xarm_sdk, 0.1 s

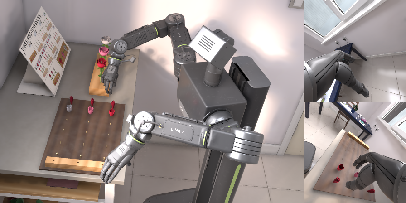R 340 -391 134, 0 0 -100, 58 81 0, 46, tips 12 10 105, 20 68 105, 5 68 105, -8 34 56, -18 33 50. L 483 272 353, 0 0 -100, -94 -34 0, 81, tips 13 10 103, 18 -89 104, 3 -90 105, -11 -90 102, -24 -88 86. Base. Camera 726 1116 1402, -28 -71 -65, -95 29 10
right.set_servo_cartesian([340.3, -391.4, 134.2, 180.0, -0.1, 144.3])
right.set_gripper_position(485)
right.move_thumb(12.5, 9.9, 104.7)
right.move_index(19.9, 68.4, 105.5)
right.move_middle(5.5, 68.5, 105.4)
right.move_ring(-8.4, 34.0, 55.6)
right.move_little(-17.6, 33.2, 50.1)
left.set_servo_cartesian([483.4, 272.0, 352.6, 179.9, 0.0, -70.3])
left.set_gripper_position(850)
left.move_thumb(12.7, 10.4, 103.3)
left.move_index(17.7, -89.0, 104.2)
left.move_middle(3.3, -89.5, 105.2)
left.move_ring(-10.5, -90.1, 102.1)
left.move_little(-23.7, -87.9, 85.7)
base.move(0.0, 0.0, 0.0)

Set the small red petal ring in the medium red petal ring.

right.set_servo_cartesian([344.0, -363.2, 108.5, 180.0, -0.2, 156.3])
right.set_gripper_position(483)
right.move_index(19.9, 68.0, 105.4)
right.move_ring(-8.5, 34.0, 54.8)
right.move_little(-17.7, 33.3, 49.8)
left.set_servo_cartesian([483.6, 271.8, 352.4, 179.9, 0.0, -70.3])
base.move(0.0, -0.1, 0.0)
